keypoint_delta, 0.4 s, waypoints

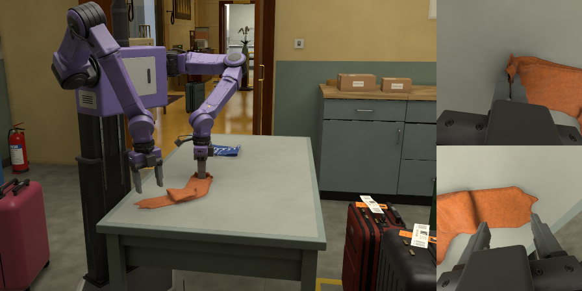R -225 476 1283, 7 100 5, -83 9 -56, 64. L -64 523 1524, 0 100 0, -8 0 -100, 6. Base. Camera 682, 0 26 97, 100 0 0

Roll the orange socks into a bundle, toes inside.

R472514482499504487492498498 L501502500498501496499501505 B500500500
